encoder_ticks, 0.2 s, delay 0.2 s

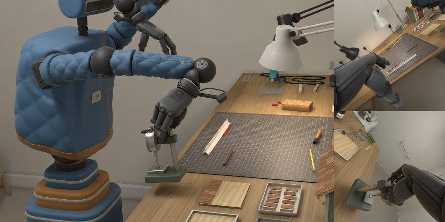R joints 120 31 -127 42 76 -116 93, 592 -532 159, -42 -11 -90, -22 -95 22, 7, tips 17 30 123, 25 61 125, 6 45 64, -14 43 56. L joints 142 2 -87 102 94 -93 100, 424 -84 279, 0 0 -100, -100 0 0, 96, tips 17 13 122, 29 -106 123, 6 -107 125, -18 -107 121. Torso joints 223. Camera 1065 -1885 668, -31 91 -29, 95 31 -5
3412,2404,603,2520,2912,726,3101,7,17,30,123,25,61,125,6,45,64,-14,43,56,3668,2072,1062,3207,3118,994,3185,96,17,13,122,29,-106,123,6,-107,125,-18,-107,121,223

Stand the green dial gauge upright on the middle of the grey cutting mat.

3424,2408,609,2562,2906,727,3105,0,23,62,109,22,31,109,6,45,64,-13,43,56,3668,2074,1062,3210,3118,994,3186,96,17,13,122,29,-106,123,6,-107,125,-18,-107,121,223
